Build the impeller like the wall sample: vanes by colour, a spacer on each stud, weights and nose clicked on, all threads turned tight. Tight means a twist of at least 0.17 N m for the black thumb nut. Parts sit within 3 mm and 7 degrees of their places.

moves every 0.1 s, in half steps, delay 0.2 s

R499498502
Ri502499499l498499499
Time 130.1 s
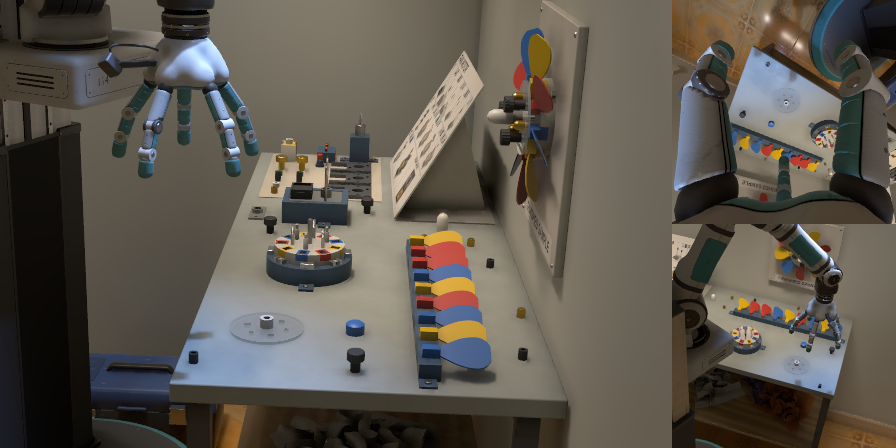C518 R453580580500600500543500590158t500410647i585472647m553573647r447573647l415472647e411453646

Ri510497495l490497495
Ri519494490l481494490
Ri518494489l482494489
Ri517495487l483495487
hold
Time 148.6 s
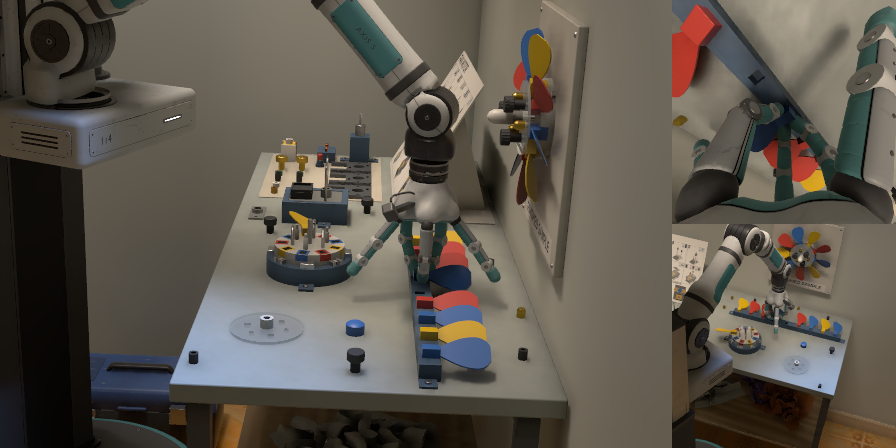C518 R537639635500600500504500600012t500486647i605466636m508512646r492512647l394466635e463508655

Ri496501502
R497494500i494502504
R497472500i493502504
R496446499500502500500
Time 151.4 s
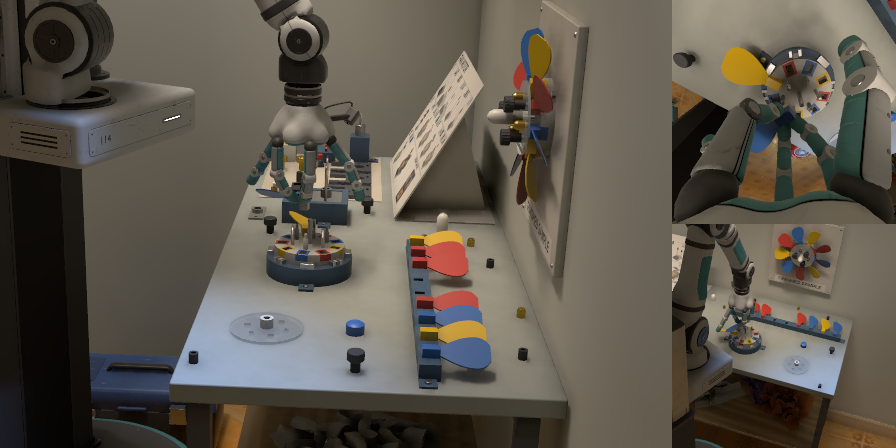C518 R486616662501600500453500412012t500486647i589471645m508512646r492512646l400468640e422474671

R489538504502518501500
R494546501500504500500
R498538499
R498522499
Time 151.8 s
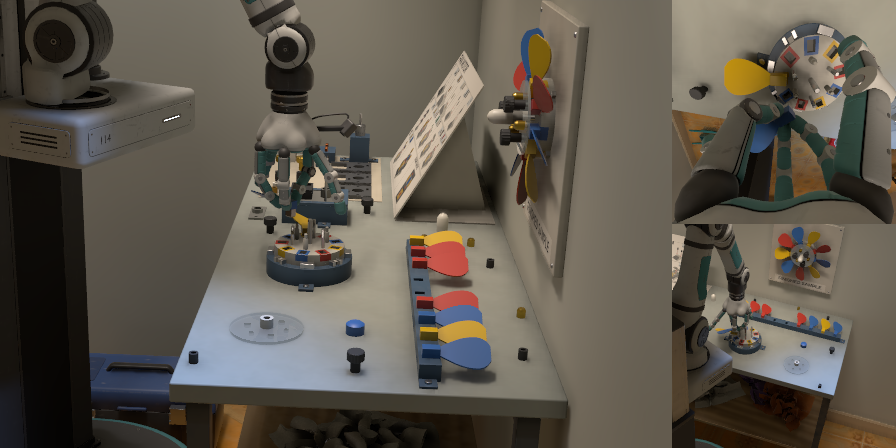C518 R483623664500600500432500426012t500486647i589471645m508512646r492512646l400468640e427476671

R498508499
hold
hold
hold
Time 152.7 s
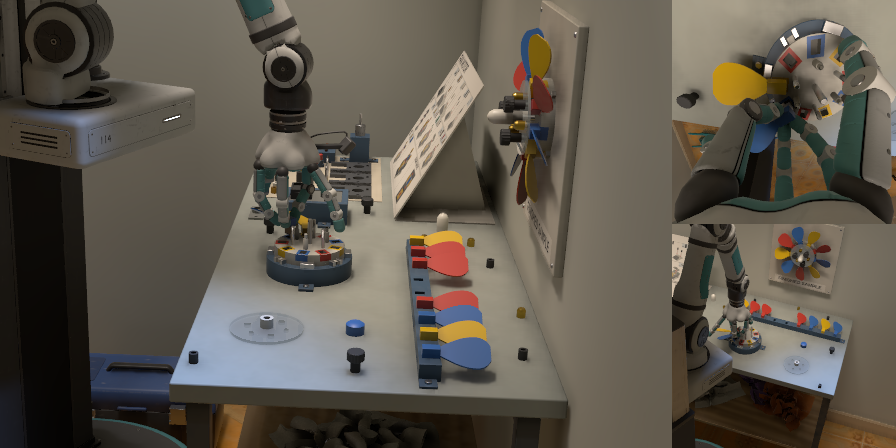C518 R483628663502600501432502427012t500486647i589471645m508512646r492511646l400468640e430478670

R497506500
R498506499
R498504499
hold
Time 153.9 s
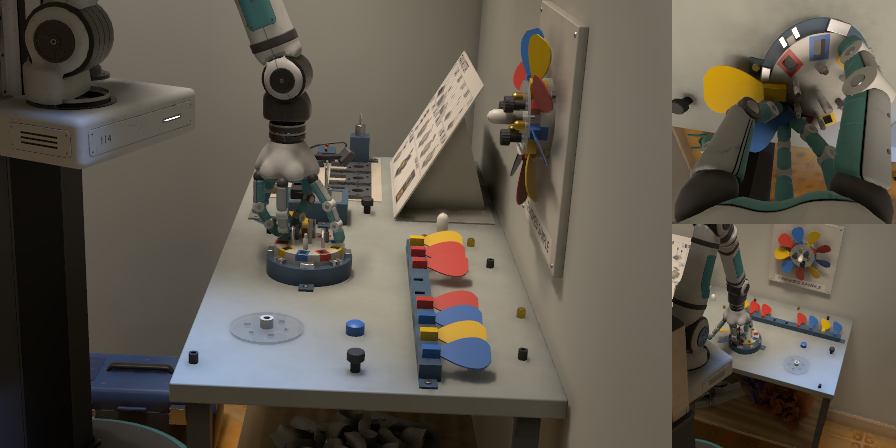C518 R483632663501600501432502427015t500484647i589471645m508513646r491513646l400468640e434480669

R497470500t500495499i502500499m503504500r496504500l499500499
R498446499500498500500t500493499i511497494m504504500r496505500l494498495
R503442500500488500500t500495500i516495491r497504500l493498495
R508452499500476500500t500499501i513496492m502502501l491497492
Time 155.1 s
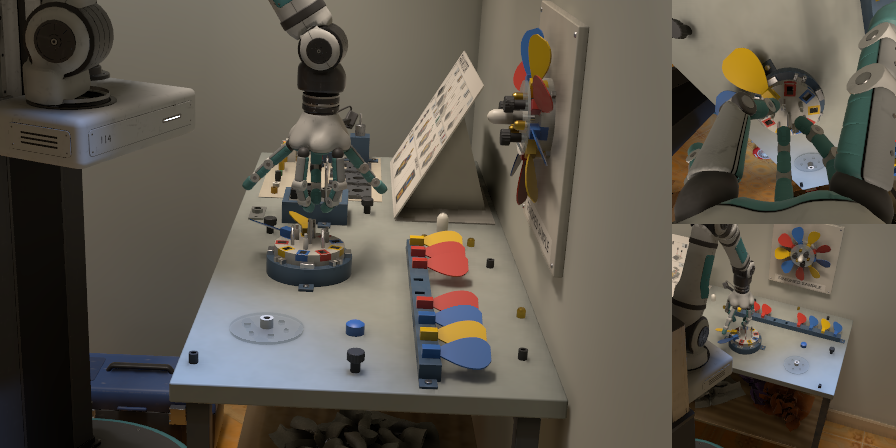C518 R497620663498600502526502403028t500478647i610464632m513518647r487518646l387463629e433479670

R544498498503410500500i501500499
R544498498503408500500
R541498498503408500500
R541498498504408501500
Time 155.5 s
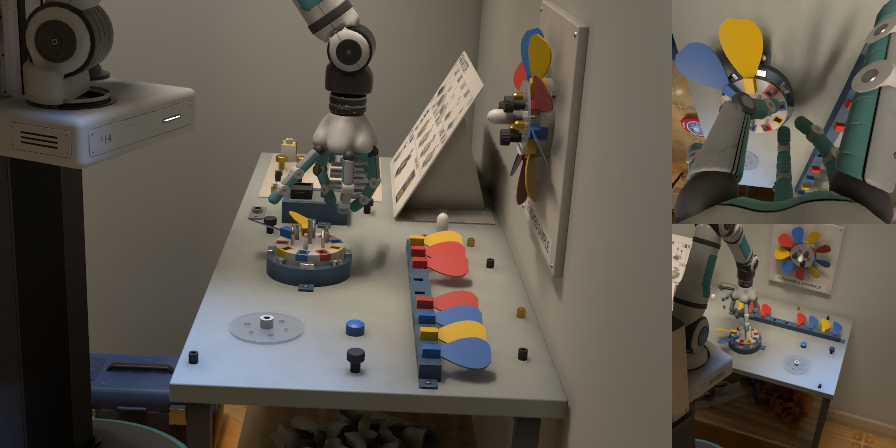C518 R507620663496600501581504441028t500478647i612463630m513518647r487518646l387463629e440483670

R544498498504410501500
R544498498504410501500
R543498499504408501500
R541498498506408502500
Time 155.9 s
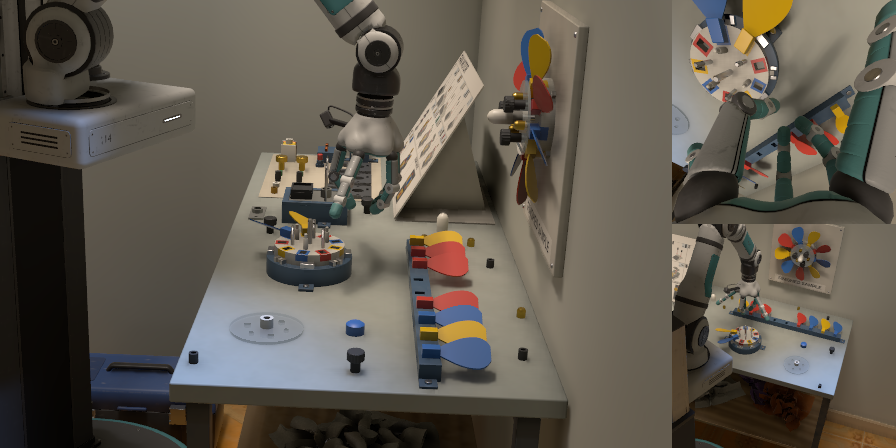C518 R517620663494600501600506506028t500478647i612463629m513518647r487518646l387463629e446488670

R541498498506410502500
R544498498506410502500
R543498499507410500500
R541500498507410500500
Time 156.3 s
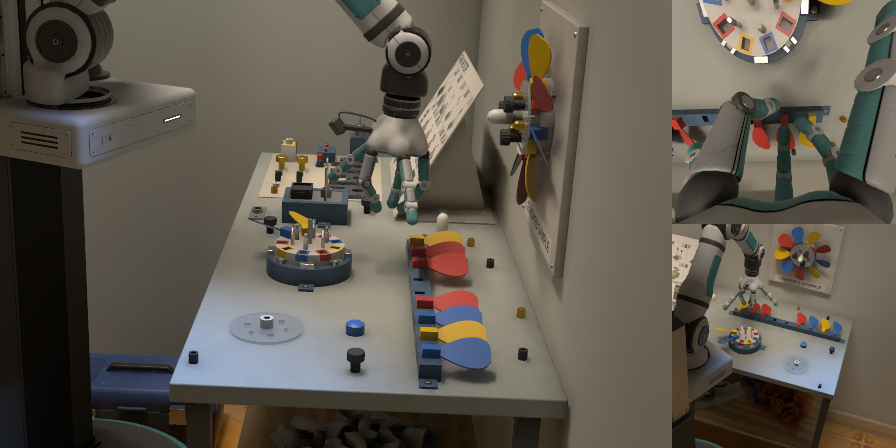C518 R528620663491600501567506574028t500478647i612463629m513518647r487518646l387463629e453493670

R540510497507416500500
R536524499507424500500
R526546499506444502500
R514560498503466500500
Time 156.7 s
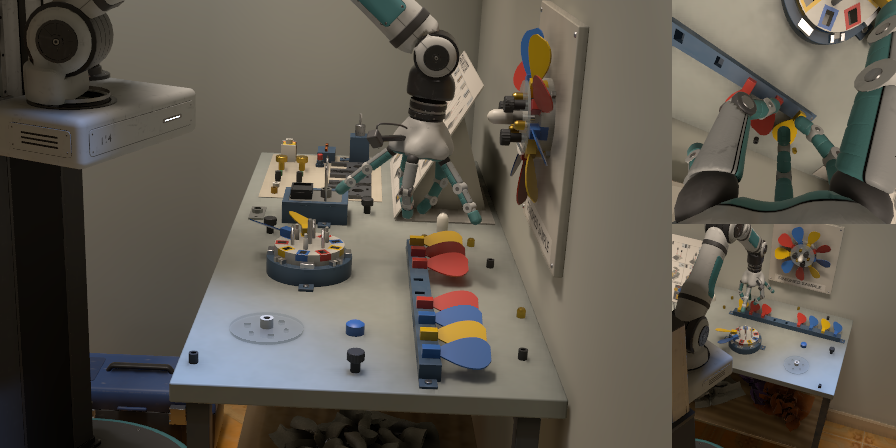C518 R536623663490599501519501598028t500478647i612463629m513518647r487518646l387463629e460500669

R504560498501484498500
R498550499
R497534500
R498520499
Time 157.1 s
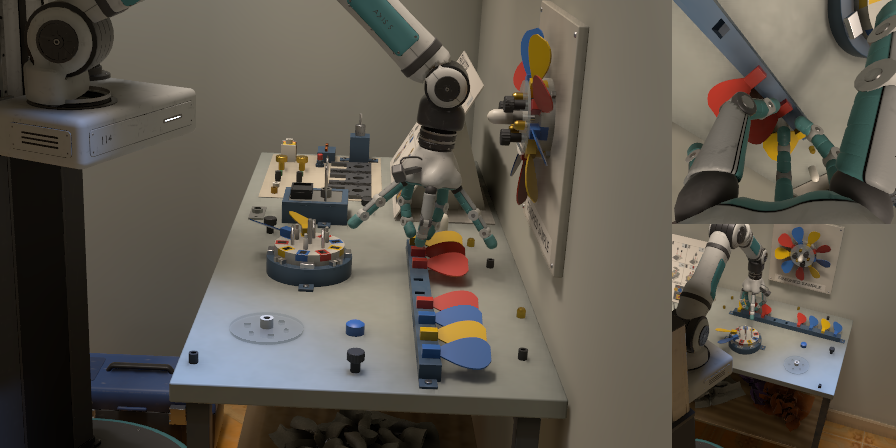C518 R538636662489599500503500600028t500478647i612463629m513518647r487518646l387463629e466508669

R498508499
hold
Rr500500501
Rt500499500
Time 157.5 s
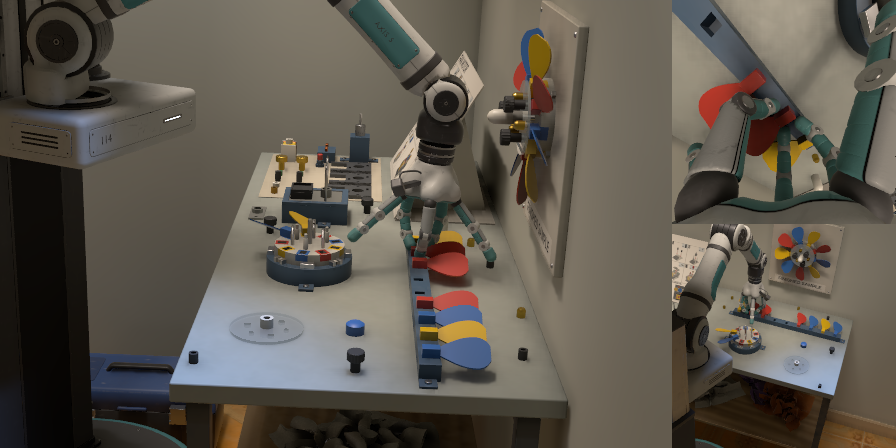C518 R538638662489599500503500600028t500478647i612463629m513518647r487518646l387463629e467510669

Rt500502500m499498500
Rt500506500m497496500r502497500
Rm497496500r503496500
Rt500506500m497496500r503496500
Rt500506500m497495500r503496500
Rt500502499m496495499r503496500
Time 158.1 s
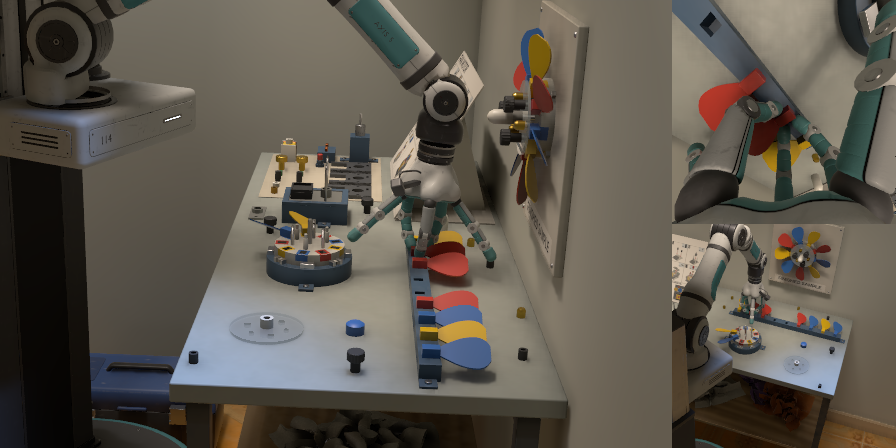C518 R538638662489599500503500600018t500484647i612463629m510514647r490514646l387463629e467510669

Rt500503499m499498499r501499500
Rt500507496i498501501m497495496r503496497l502501502
Rt500513493i495502505m495492494r505493495l506502505
Rt500515491i494502505m493490493r506491494
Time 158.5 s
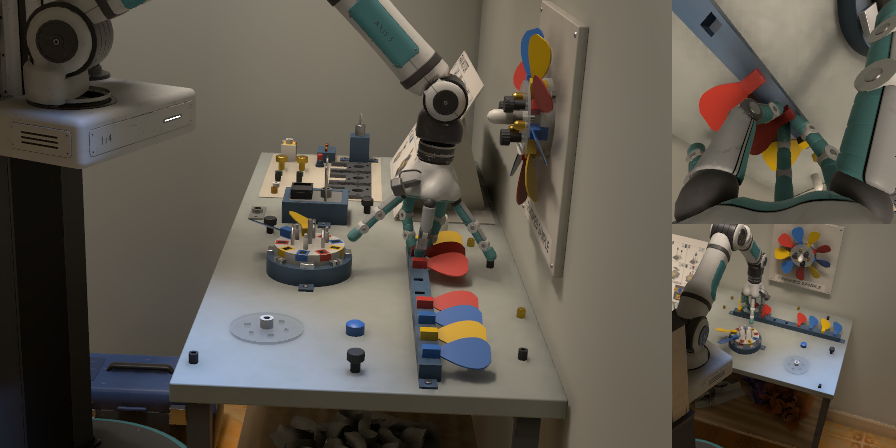C518 R538638662489599500503500600014t500486647i611464631m509513647r491513646l388464630e467510669

Ri494502505l506502505
Ri492502506m494490494l506502505
Ri496501503l506502505
Ri499500501m495489494l506502504
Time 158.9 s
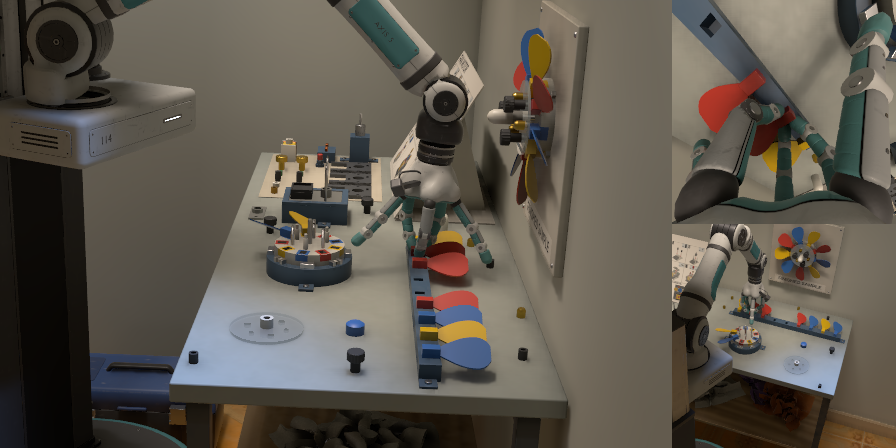C518 R538638662489599500503500600013t500487647i601467639m508513646r492513646l395466635e467510669

Rl506502504
R497494500r504491494l506502504
R497472500l507502504
R498444499
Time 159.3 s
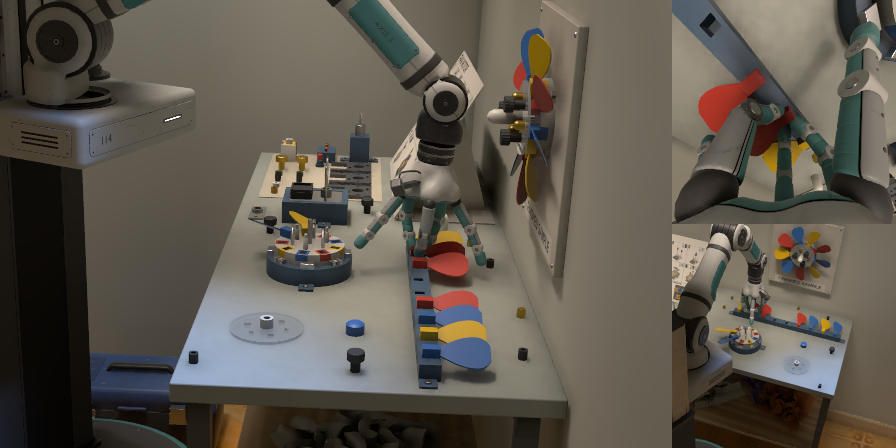C518 R538638663489599500503500600013t500487647i600467640m508512646r492513646l403468641e467510669

R498416499
R497402498500502500500m496489494r504490495l504502502
R491418498500512500500
R481446499498524499500
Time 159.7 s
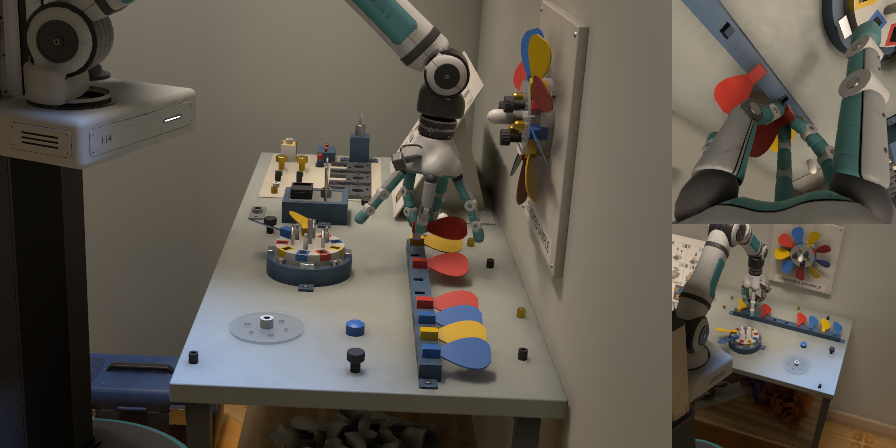C518 R538620662490599500505500600013t500487647i600467640m508512646r492513646l409470644e461501669

R468474496497546498500
R455490494495568496500
R443498493494580495500
R440498493494586495500
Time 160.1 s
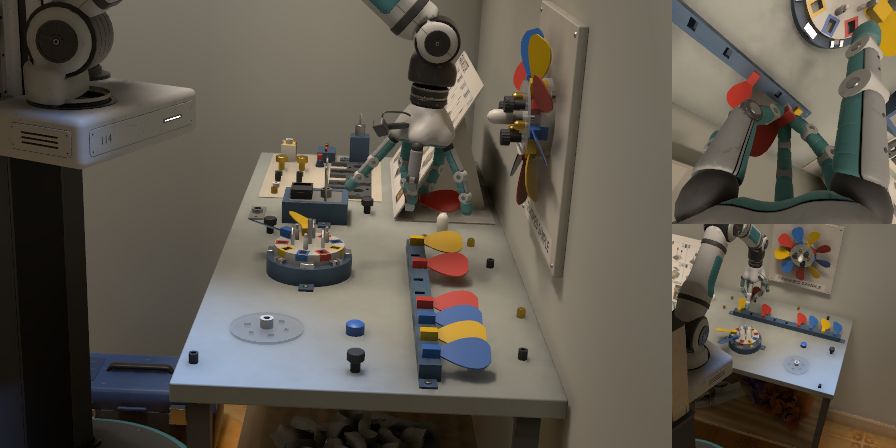C518 R532616662492600501536502593013t500487647i600467640m508512646r492513646l410471645e454494669

R440496493495590496500
R440498493496590495500
R440498493496590495500
R440498493498590496500
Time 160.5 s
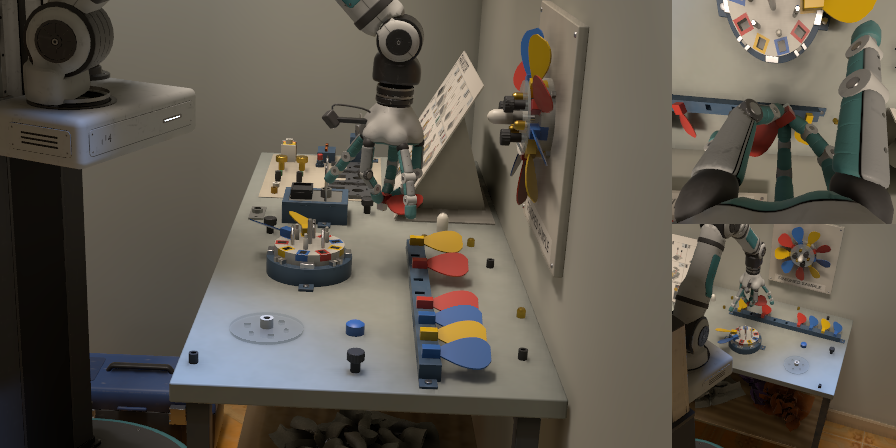C518 R519615660496600501586503551013t500487647i600467640m508512646r492513646l410471645e444486669

R440498493501588496500r503490495l501500500
R439498492501588496500
R439498492501590496500
R440498493501590496500
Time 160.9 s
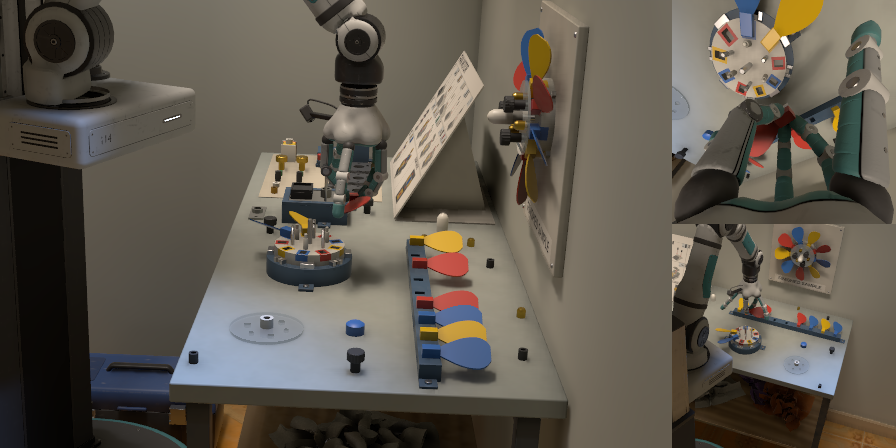C518 R507615659501600501599499487013t500487647i600467640m508512646r491512646l411471645e435480669

R440498493504590495500
R440498493504590495500m497488494r503489495
R440498493505590496500
R440498493506588495500
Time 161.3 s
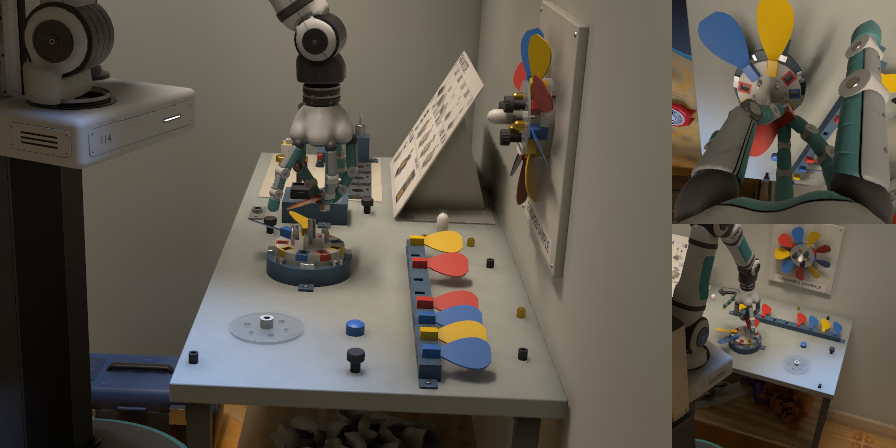C518 R494616657506600501568497427013t500487647i600467640m508512646r491512646l411471645e425476669

R443498493506584495500
R448500494505576496500
R462512494504556498500
R476526495504534498500
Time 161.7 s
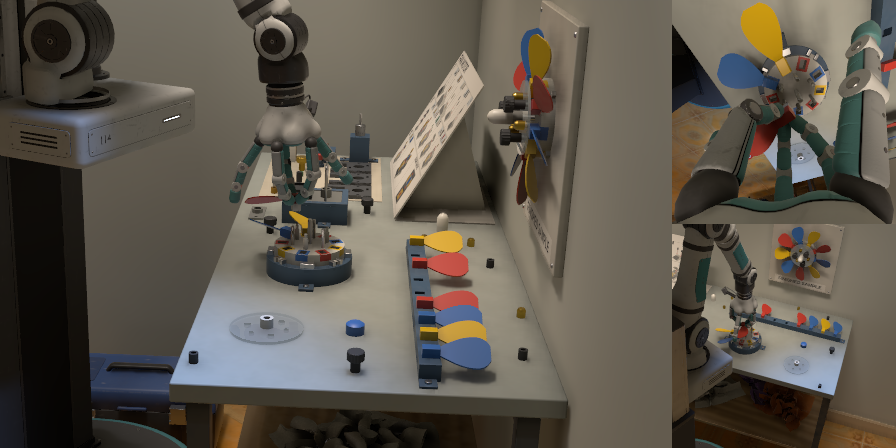C518 R483616656510600501513499401013t500486647i600467640m509512646r491512646l411471645e416473670

R490542497503516500500
R496550499
R498540499500500500500
R498524499
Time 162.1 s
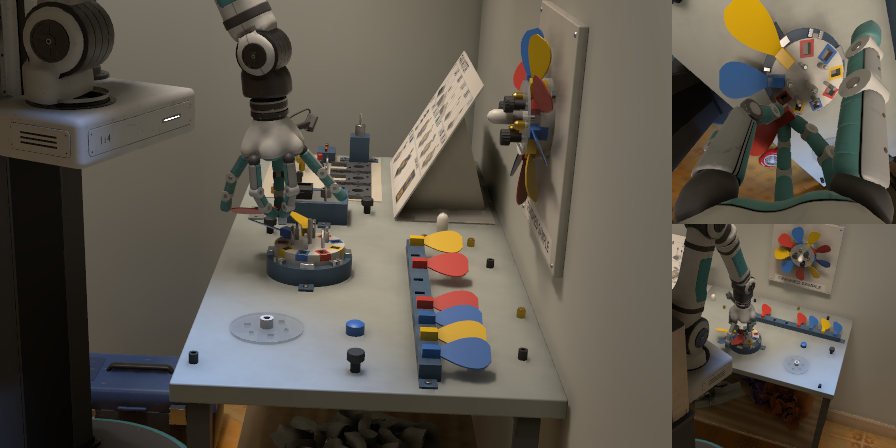C518 R480624655510599501496501400013t500486647i600467640m509512646r491512646l411471645e422475668

hold
R497502500
hold
Rm498488494r502489494
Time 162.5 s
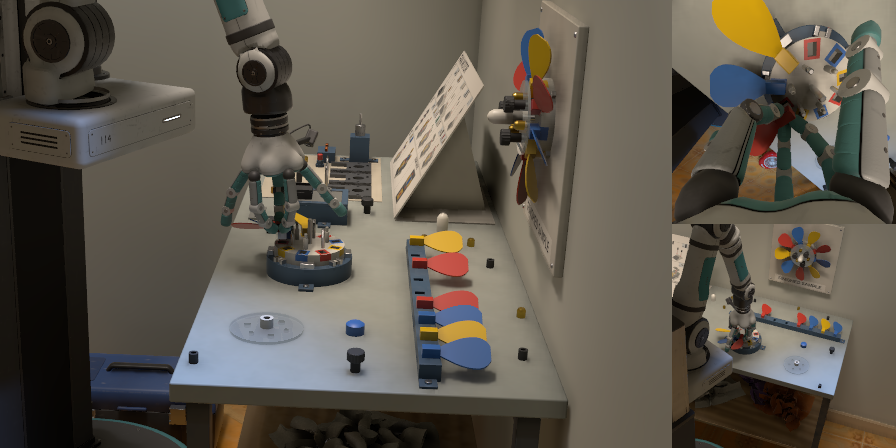C518 R480628656510599501497501400013t500486647i600467640m509512646r491512646l411471645e425476667

hold
hold
R498498496502502501500
R498502496
R498506499
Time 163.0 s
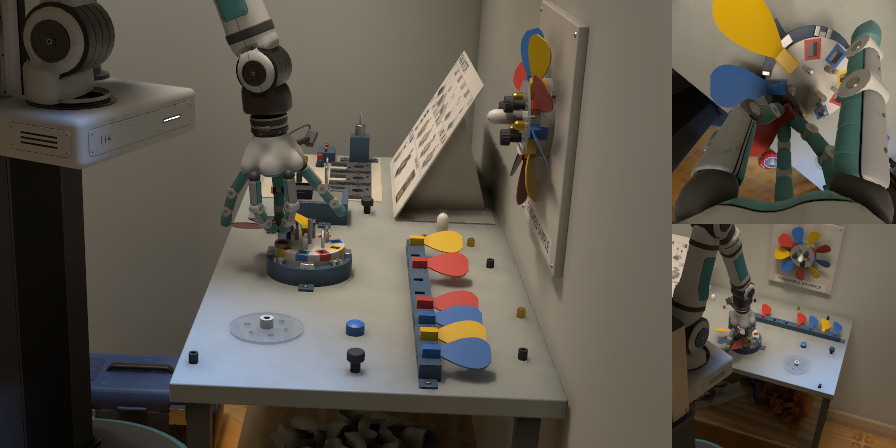C518 R480628656510599501496501400013t500486647i600467640m509512646r492512646l411471645e425476667

R500508500
R498508499
R498506499
R497504500
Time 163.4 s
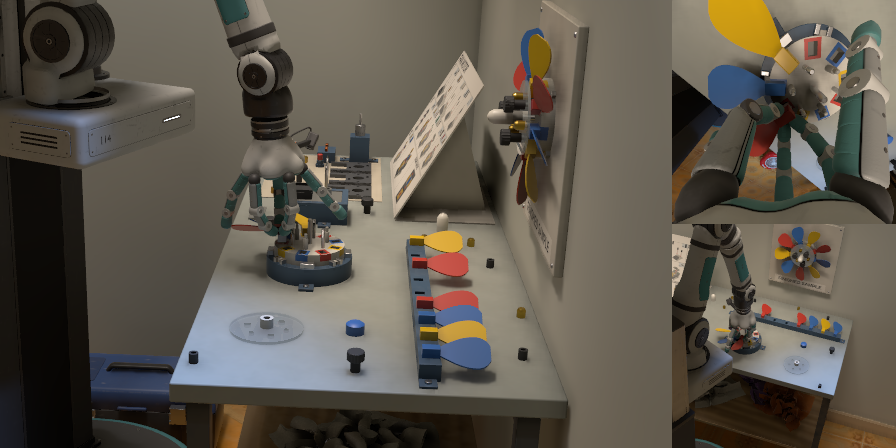C518 R480629655510600501496502400013t500486647i600467640m509512646r492512646l411471645e427477666

hold
hold
hold
R498504499t500507496m499494497r500494497
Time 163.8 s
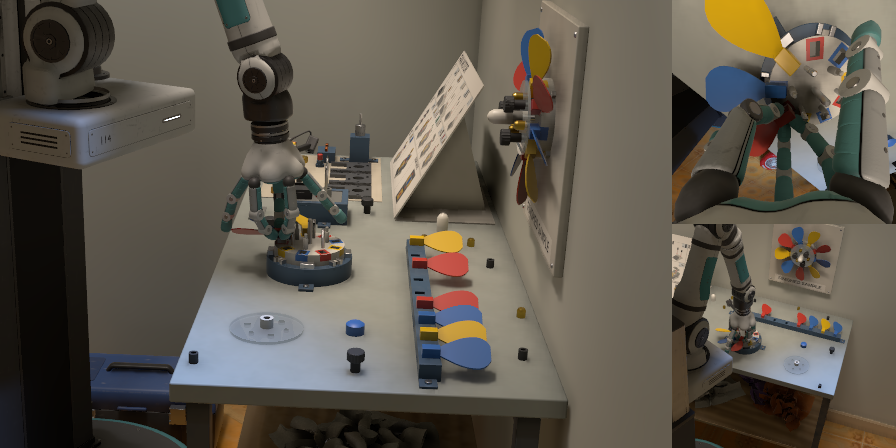C518 R480630655510600501496502400013t500486647i600467640m509512646r492512646l411471645e428477666

R498510499t500501500m500499500r500499500
R498510499t500499500m500501500r500501500
R497506498m501501500r499501500
R497500498t500500499
R498492499t500499500m501501500r499501500
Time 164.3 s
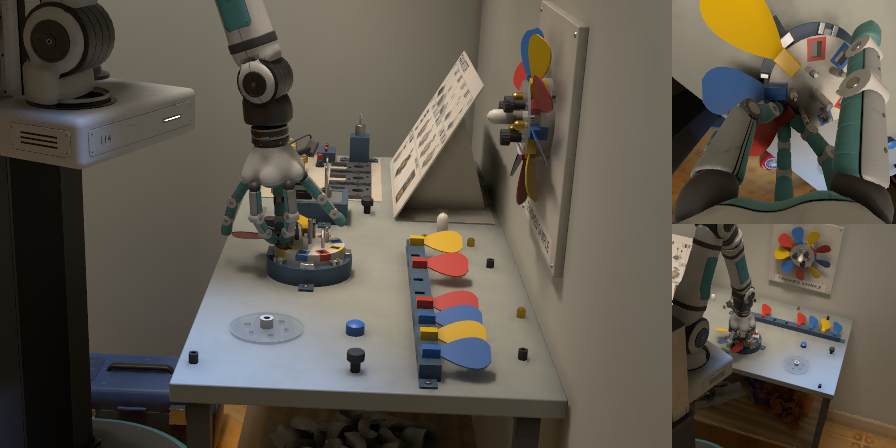C518 R480632655510600501496502400016t500484648i600467640m509513647r491513646l411471645e430478666

R498468499t500495499i501500499m504504500r497504500l498499499
R497444500t500493499i507498495m504505500r496505500l489496494
R496440499t500495499m503503500l487496492
R498450499500498500500t500498500i508497493m501502500r498502501l484495490
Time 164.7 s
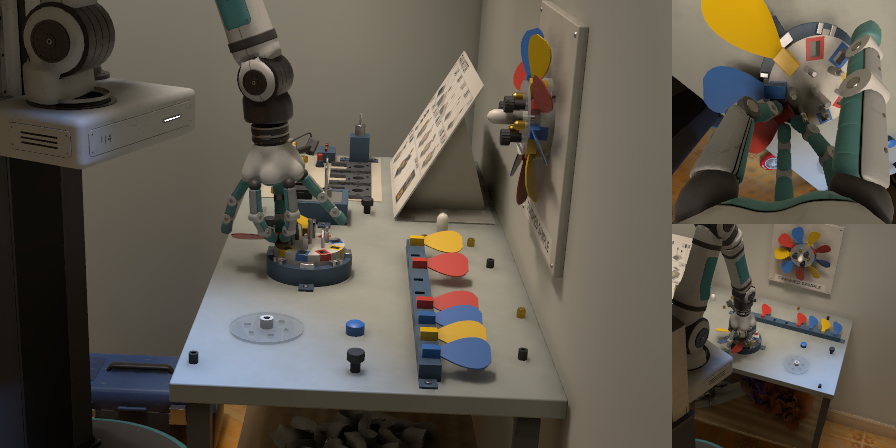C518 R480626655510599501496502400024t500479646i602467639m512516646r489516646l408470643e424475667

R506472502500488500500i507498494r500500501l486496490
R515490506497476500500i506498495
R530498510496454502500l495498495
R543500512494434501500l497499497
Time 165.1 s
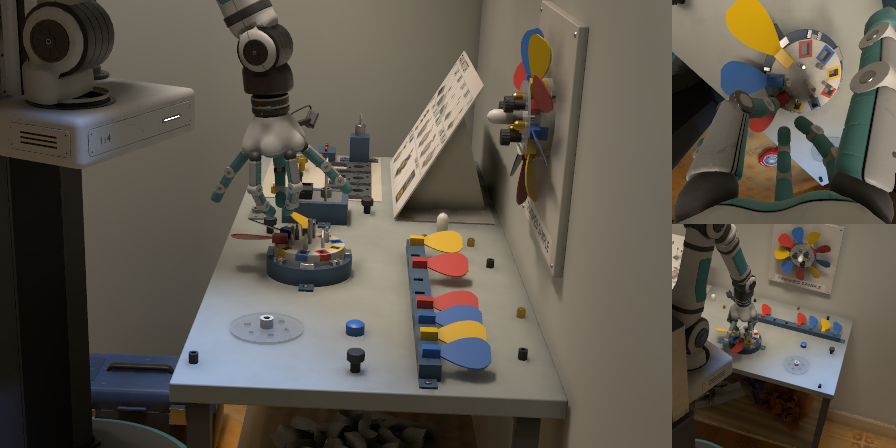C518 R481619656510599502502501400029t500477646i610464632m513518646r487518647l391465633e418473669

R550500517493420502500i501500499
R555498520493412502500
R557498520494410501500
R556498519494410501500i502499498
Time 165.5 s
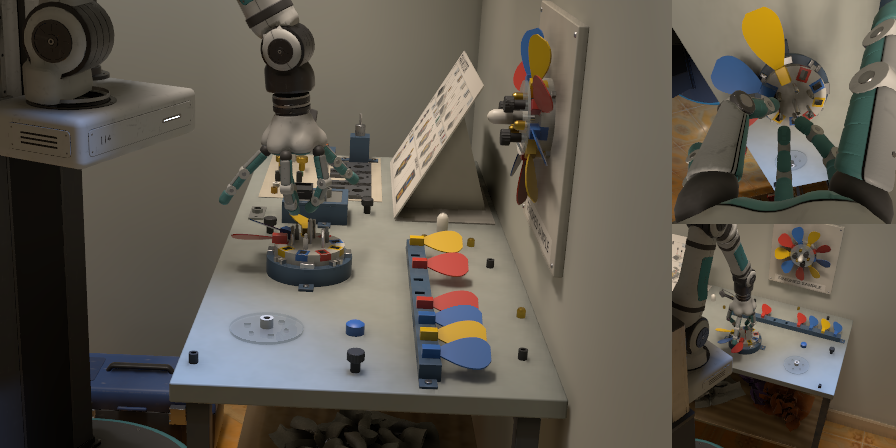C518 R490619659507600501551497414028t500477646i612464630m513518646r487518647l388464629e426476670

R556498519496410502500
R556498519496410502500
R556498519496410502500
R555498520496410502500
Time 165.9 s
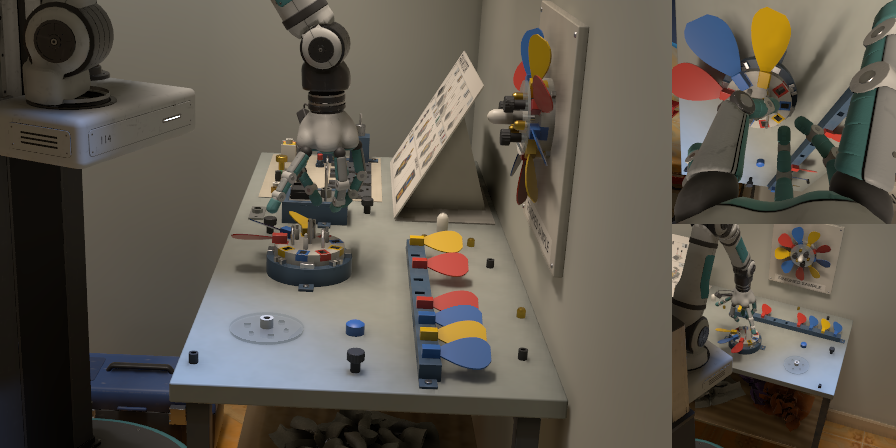C518 R503619664505600502594496465028t500477646i613463629m513518646r487518647l388464629e435480671

R556498522498410503500
R556498519499410502500
R556498519499410502500
R556498519499410502500
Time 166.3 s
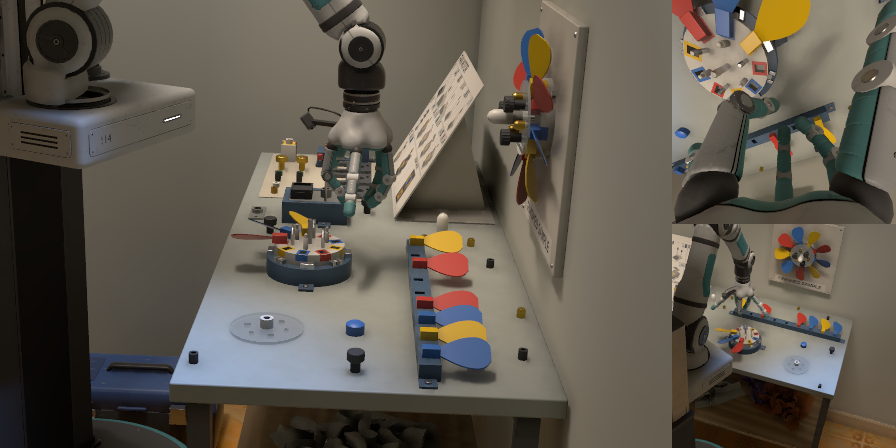C518 R516619668501600501595499532028t500477646i613463629m513518646r487518647l388464629e444485672

R556498522500410503500
R555500520500412503500
R551512518500416503500
R545526516502424501500
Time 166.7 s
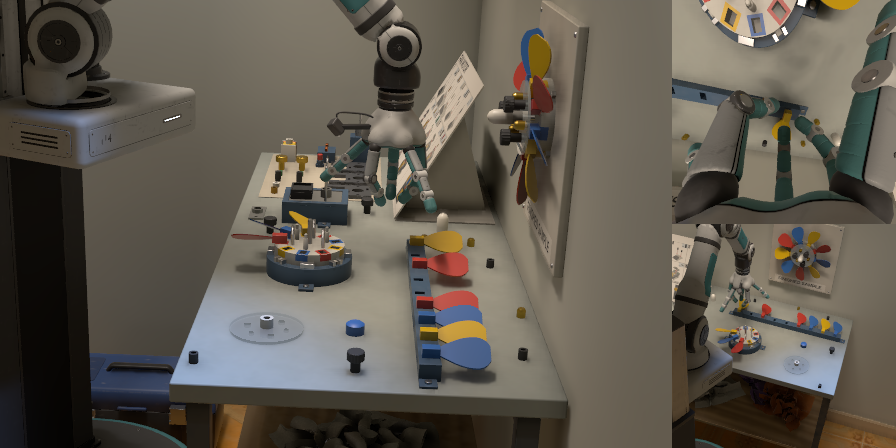C518 R528619673498600501554500584028t500477646i613463629m513518646r487518647l388464629e452492674

R533546512502444501500
R520562507502466501500
R508564503501484498500
R500552500
